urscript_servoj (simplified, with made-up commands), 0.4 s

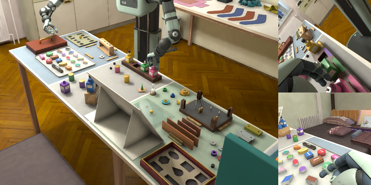R joints 101 77 30 68 -23 -61 -35, 436 -432 117, -15 80 -58, 98 17 -2, 14, tips 12 21 104, 13 58 106, 5 37 62, -9 34 55. L joints 114 33 -26 75 -58 -55 -105, 413 386 89, 0 0 -100, 27 96 0, 35, tips 13 -15 104, 20 -63 105, 5 -63 106, -8 -34 54. Torso joints 743. Base. Camera 1749 1196 942, -69 -47 -56, -57 82 0
right: servoj([1.7580, 1.3479, 0.5163, 1.1871, -0.3934, -1.0590, -0.6064])
right: rq_move(210)
right: set_thumb([0.012, 0.021, 0.104])
right: set_index([0.013, 0.058, 0.106])
right: set_middle([0.005, 0.037, 0.062])
right: set_ring([-0.009, 0.034, 0.055])
left: servoj([1.9914, 0.5723, -0.4469, 1.3157, -1.0186, -0.9528, -1.8321])
left: rq_move(144)
left: set_thumb([0.013, -0.015, 0.104])
left: set_index([0.020, -0.063, 0.105])
left: set_middle([0.005, -0.063, 0.106])
left: set_ring([-0.008, -0.034, 0.054])
set_torso([0.743])
set_base([0.000, 0.000, 0.0000])

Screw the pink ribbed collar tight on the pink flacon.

right: servoj([1.7523, 1.3464, 0.5210, 1.1845, -0.3950, -1.0593, -0.6046])
right: rq_move(212)
right: set_index([0.012, 0.058, 0.105])
left: servoj([2.2318, 0.6560, -0.5347, 1.7139, -0.7813, -0.4327, -1.5423])
left: set_thumb([0.013, -0.015, 0.105])
left: set_middle([0.005, -0.063, 0.105])
left: set_ring([-0.008, -0.034, 0.055])
set_base([0.000, 0.000, -0.0001])
